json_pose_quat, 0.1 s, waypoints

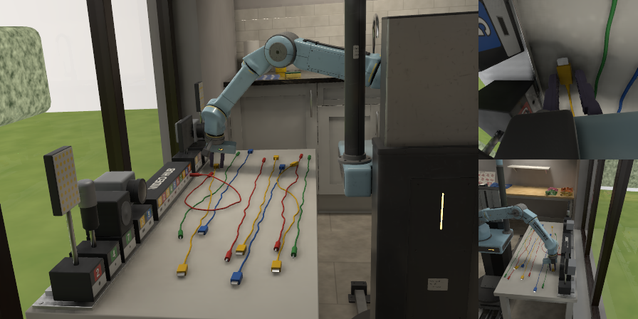R 287 648 18, 19 16 -97, 10 -98 -14, 24. Base. Camera -1315 292 469, 95 16 -26, 14 -99 -6
{"arm": {"position": [0.287, 0.648, 0.018], "rotation": [0.077, -0.991, -0.043, -0.102], "gripper": 0.024}, "base": [0.000, 0.000, 0.000]}

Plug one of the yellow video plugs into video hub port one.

{"arm": {"rotation": [0.078, -0.991, -0.044, -0.101], "gripper": 0.000}}
